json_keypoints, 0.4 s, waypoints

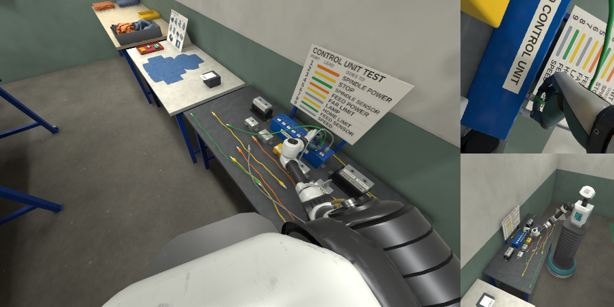R 373 -631 115, -46 -85 -26, 87 -49 3, 2, tips 17 34 106, 19 58 109, 7 45 63, -10 42 56, -22 42 51. Base. Head -18 55. Camera 60 -27 730, 54 -18 -82, -32 -95 0
{"arm": {"points": [428.3, -528.6, 145.7, 363.3, -625.2, 114.6, 382.5, -635.8, 115.3], "thumb": [17.5, 34.2, 106.3], "index": [18.6, 57.8, 108.7], "middle": [6.5, 44.6, 63.0], "ring": [-10.4, 42.3, 56.0], "little": [-21.9, 41.8, 50.7]}, "base": [0.0, 0.0, 0.000], "head": [-0.323, 0.959]}

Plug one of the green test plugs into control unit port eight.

{"arm": {"points": [427.0, -527.6, 137.3, 362.8, -624.8, 106.9, 380.3, -634.5, 107.6], "thumb": [20.9, 56.8, 91.3], "index": [23.5, 34.2, 90.6], "middle": [6.5, 44.1, 63.9], "ring": [-10.6, 42.5, 55.9], "little": [-21.5, 41.8, 50.6]}, "base": [0.0, -0.4, 0.001], "head": [-0.324, 0.959]}
